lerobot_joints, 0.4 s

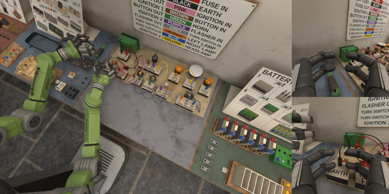R joints -32 -7 24 78 -47 -23 149, 634 66 82, 95 28 -12, 28 -96 0, 23, tips 19 -20 130, 18 20 130, -18 20 130, -18 -20 131. L joints 15 1 20 86 80 -55 43, 689 185 149, 88 -46 -10, -46 -89 0, 22, tips 18 19 130, 18 -19 131, -18 -19 131, -18 19 131. Torso joints 715. Base. Camera 330 -350 790, 29 16 -94, 46 -89 -1
{"right_j1.pos": -31.8, "right_j2.pos": -7.5, "right_j3.pos": 24.0, "right_j4.pos": 78.4, "right_j5.pos": -47.1, "right_j6.pos": -22.6, "right_j7.pos": 149.0, "right_grip.pos": 18, "right_thumb_x.pos": 18.6, "right_thumb_y.pos": -19.5, "right_thumb_z.pos": 130.4, "right_index_x.pos": 18.4, "right_index_y.pos": 19.7, "right_index_z.pos": 130.4, "right_middle_x.pos": -18.4, "right_middle_y.pos": 19.7, "right_middle_z.pos": 130.2, "right_ring_x.pos": -18.4, "right_ring_y.pos": -19.6, "right_ring_z.pos": 130.6, "left_j1.pos": 14.8, "left_j2.pos": 0.8, "left_j3.pos": 19.6, "left_j4.pos": 85.5, "left_j5.pos": 80.4, "left_j6.pos": -54.9, "left_j7.pos": 42.7, "left_grip.pos": 18, "left_thumb_x.pos": 18.2, "left_thumb_y.pos": 19.1, "left_thumb_z.pos": 130.4, "left_index_x.pos": 18.4, "left_index_y.pos": -19.1, "left_index_z.pos": 130.9, "left_middle_x.pos": -18.4, "left_middle_y.pos": -19.3, "left_middle_z.pos": 130.8, "left_ring_x.pos": -18.4, "left_ring_y.pos": 18.9, "left_ring_z.pos": 131.0, "t1.pos": 714.7, "forward.pos": 0.0, "left.pos": 0.0, "turn_left.pos": 0.0}

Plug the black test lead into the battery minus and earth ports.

{"right_j1.pos": -29.3, "right_j2.pos": -20.0, "right_j3.pos": 40.5, "right_j4.pos": 85.6, "right_j5.pos": -22.7, "right_j6.pos": -30.6, "right_j7.pos": 127.3, "right_grip.pos": 18, "right_thumb_x.pos": 18.6, "right_thumb_y.pos": -19.9, "right_thumb_z.pos": 130.3, "right_index_x.pos": 18.4, "right_index_y.pos": 19.9, "right_index_z.pos": 130.3, "right_middle_x.pos": -18.4, "right_middle_y.pos": 19.4, "right_middle_z.pos": 130.0, "right_ring_x.pos": -18.4, "right_ring_y.pos": -19.6, "right_ring_z.pos": 130.4, "left_j1.pos": 17.2, "left_j2.pos": -3.6, "left_j3.pos": 23.0, "left_j4.pos": 91.2, "left_j5.pos": 80.1, "left_j6.pos": -59.9, "left_j7.pos": 48.3, "left_grip.pos": 18, "left_thumb_x.pos": 18.0, "left_thumb_y.pos": 19.5, "left_thumb_z.pos": 130.4, "left_index_x.pos": 18.4, "left_index_y.pos": -19.0, "left_index_z.pos": 131.0, "left_middle_x.pos": -18.4, "left_middle_y.pos": -19.2, "left_middle_z.pos": 130.9, "left_ring_x.pos": -18.4, "left_ring_y.pos": 18.8, "left_ring_z.pos": 131.1, "t1.pos": 714.7, "forward.pos": 0.1, "left.pos": 0.1, "turn_left.pos": 0.0}
